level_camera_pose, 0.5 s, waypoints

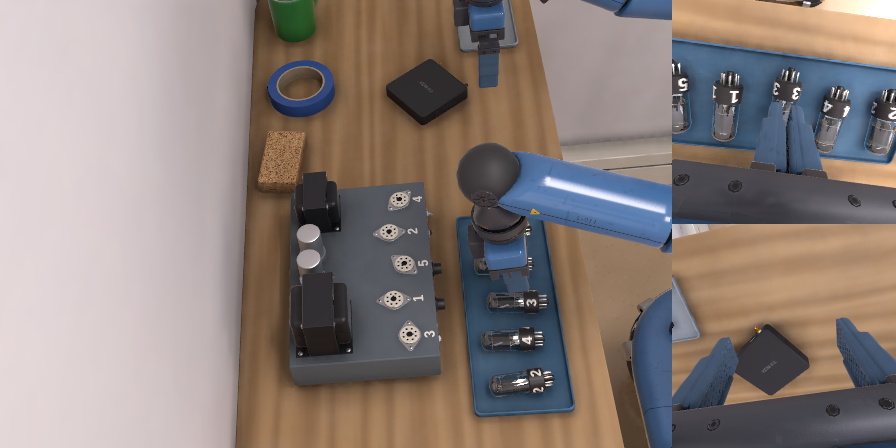R 105 1099 1177, 0 100 0, 2 0 -100, 94. L 113 1142 785, 17 98 0, -5 1 -100, 6. Camera 1217, -9 78 62, 99 11 0
R526775544500600500502500400094 L528785446517598500495501400006

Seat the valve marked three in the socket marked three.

L527788446526597498491500400042
